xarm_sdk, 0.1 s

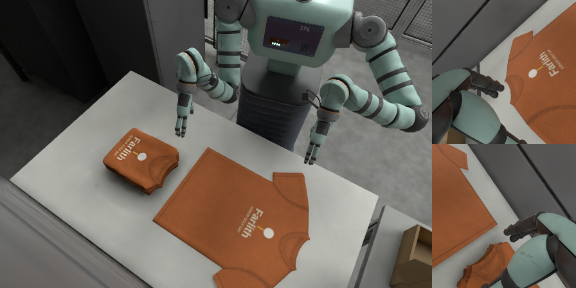R 442 -269 228, 0 0 -100, 100 0 0, 81, tips 13 -10 103, 18 89 104, 3 90 105. L 418 143 233, 0 0 -100, -100 0 0, 81, tips 13 10 103, 18 -89 104, 3 -90 105. Base. Camera 976 -12 1028, -51 -14 -85, -30 95 2
right.set_servo_cartesian([442.3, -268.6, 227.7, -179.9, -0.3, 90.0])
right.set_gripper_position(850)
right.move_thumb(12.6, -10.3, 103.3)
right.move_index(17.8, 89.0, 104.3)
right.move_middle(3.4, 89.6, 105.3)
left.set_servo_cartesian([418.1, 142.9, 233.0, 179.9, 0.3, -90.0])
left.set_gripper_position(850)
left.move_thumb(12.7, 10.3, 103.3)
left.move_index(17.8, -89.1, 104.3)
left.move_middle(3.5, -89.6, 105.2)
base.move(0.0, 0.0, 0.0)

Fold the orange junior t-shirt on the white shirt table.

right.set_servo_cartesian([442.0, -264.7, 227.9, -179.9, -0.1, 90.0])
left.set_servo_cartesian([417.6, 146.4, 232.0, 179.9, 0.1, -90.0])
base.move(5.7, 29.6, -4.4)
